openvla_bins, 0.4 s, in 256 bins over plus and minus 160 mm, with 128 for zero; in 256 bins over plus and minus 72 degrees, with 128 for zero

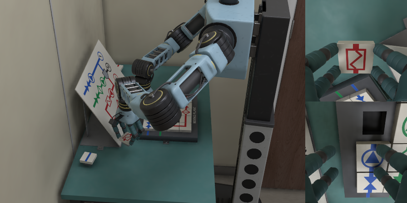R -36 54 1667, 1 83 56, 100 4 -8, 53, tips 18 -34 130, 19 34 131, -19 34 131, -19 -35 131. L -92 131 1493, 0 83 56, -80 -33 50, 43, tips 19 29 130, 19 -30 131, -19 -30 131, -19 29 131. Base. Camera 1808, -1 -83 -56

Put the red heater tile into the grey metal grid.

126 86 159 128 132 131 123 128 127 129 128 128 128 128 128 128 128 128 128 152 114 147 128 120 122 64 128 128 128 128 128 128 128 128 128 128 128 128 128 128 128
